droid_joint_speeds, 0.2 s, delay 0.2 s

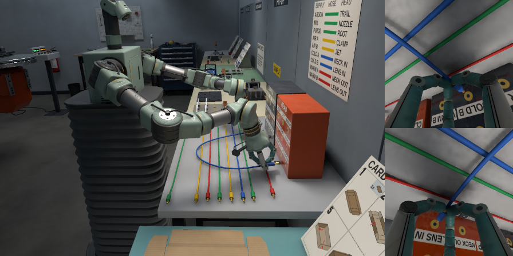R joints 63 42 -64 79 87 -86 -27, 644 -298 29, 36 8 -93, 7 99 11, 4, tips 0 -15 133, 2 3 132, -8 7 132. L joints 69 14 -76 75 81 -94 -6, 638 38 27, 35 -7 -94, 8 100 -5, 3, tips 0 14 133, 2 -3 132, -9 -6 132. Torso joints 395. Camera 464 -1283 553, -8 93 -35, 100 7 -5

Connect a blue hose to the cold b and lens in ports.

[0.02, -0.06, 0.01, -0.12, 0.00, 0.02, -0.08, 1.00, 0.000, 0.000, 0.000, 0.000, 0.000, 0.000, 0.000, 0.000, 0.000, 0.03, -0.02, 0.02, -0.10, 0.02, 0.02, -0.09, 1.00, 0.000, 0.000, 0.000, 0.000, 0.000, 0.000, 0.000, 0.000, 0.000, 0.000]
